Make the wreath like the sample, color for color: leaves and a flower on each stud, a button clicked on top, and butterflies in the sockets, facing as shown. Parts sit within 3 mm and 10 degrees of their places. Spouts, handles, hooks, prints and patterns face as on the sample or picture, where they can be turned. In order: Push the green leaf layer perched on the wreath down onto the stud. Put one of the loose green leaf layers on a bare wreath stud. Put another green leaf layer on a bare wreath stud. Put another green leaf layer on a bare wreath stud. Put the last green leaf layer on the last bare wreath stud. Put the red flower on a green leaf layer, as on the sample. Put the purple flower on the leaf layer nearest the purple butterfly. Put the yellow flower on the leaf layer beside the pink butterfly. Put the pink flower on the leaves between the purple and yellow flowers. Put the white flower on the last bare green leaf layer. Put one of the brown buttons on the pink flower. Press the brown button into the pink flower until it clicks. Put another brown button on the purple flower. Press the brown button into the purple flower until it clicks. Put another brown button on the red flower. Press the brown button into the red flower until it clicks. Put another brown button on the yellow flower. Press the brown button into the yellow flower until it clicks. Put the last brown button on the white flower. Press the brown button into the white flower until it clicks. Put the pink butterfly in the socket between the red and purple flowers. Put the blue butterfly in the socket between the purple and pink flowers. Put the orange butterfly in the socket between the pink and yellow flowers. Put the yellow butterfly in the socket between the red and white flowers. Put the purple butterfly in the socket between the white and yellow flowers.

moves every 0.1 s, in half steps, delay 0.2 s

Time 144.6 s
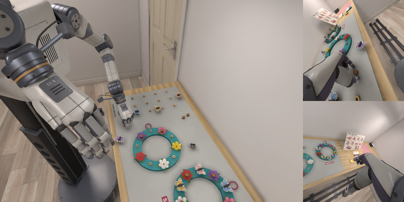C543 R464575305500600500587500450096t515488623i521606624m504606625r487607622l472604602e398553251 L460695408501600500448501585017t515476625i515432626m506457574r490460566l479461560e423615502

Lt500493500i501507500
Lt500494500i501507500
Lt500497499i500503499
Lt501492497i501507497m500500499l500500499
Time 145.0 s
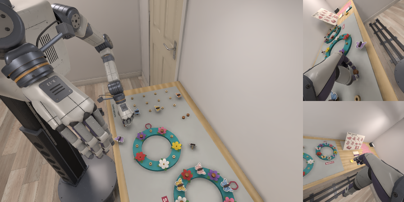C543 R464575305500600500587500450096t515488623i521606624m504606625r487607622l472604602e398553251 L460695408501600500448501585007t515469625i515438626m506457574r490460566l479461560e423615502

Lt501488496i502511496m500500497r500500497l500500497
Lt501486496i502512496
Lm500500497r500500497
L500488500m500500497r500500497l501499498
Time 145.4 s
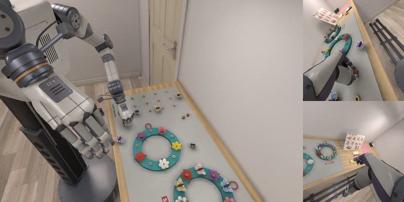C543 R464575305500600500587500450096t515488623i521606624m504606625r487607622l472604602e398553251 L460695408501600500448501585005t515468625i516440626m506456573r490460565l479461559e423615502

L500468500m500500497l501499498
L505448491500496500500e514486509
L510436474500490500500m500500497r500500497l500500498
L523442449500480500500
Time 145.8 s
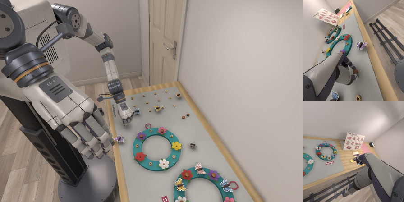C543 R464575305500600500587500450096t515488623i521606624m504606625r487607622l472604602e398553251 L460692408501600500448501585004t515468625i516440626m506456569r490460561l479460556e424614502

L535460425502468501500
L541480410502460501500m500500497r500499498l500499498
L541492410500458500500
L538498415500458500500
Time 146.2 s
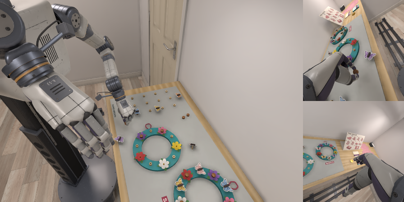C543 R464575305500600500587500450096t515488623i521606624m504606625r487607622l472604602e398553251 L464682400501600500437500578004t515468625i516440626m506456567r490460559l479460554e425619497

L536498419500458500500t502488496m500499498r499499499l500499499
L536500419500460500500
L539500418500458500500
L540502414500460500500r500499499l500500499e506530376
